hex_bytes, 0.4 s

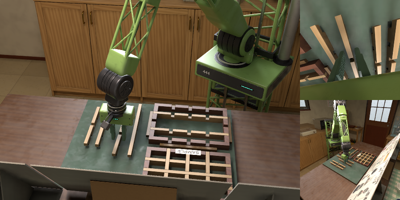R -107 922 985, 0 100 1, -99 0 16, 27. Camera 954, 0 60 80, 100 0 0

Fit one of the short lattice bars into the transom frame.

7FE7FC897800800800BD3
